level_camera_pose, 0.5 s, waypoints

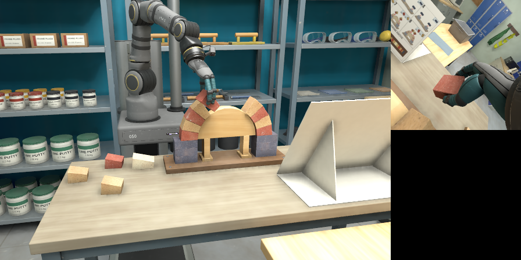R 33 178 873, 7 100 3, 33 0 -94, 44, tips 12 11 104, 17 68 105, 4 68 106. Base. Camera 423, 0 30 95, 100 1 0
R508544468507600503533500406044t500500500i500500500m500500500 B500500500

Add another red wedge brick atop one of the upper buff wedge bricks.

R513544490479598495520499402030t502528493i500482497m500489498 B500501500
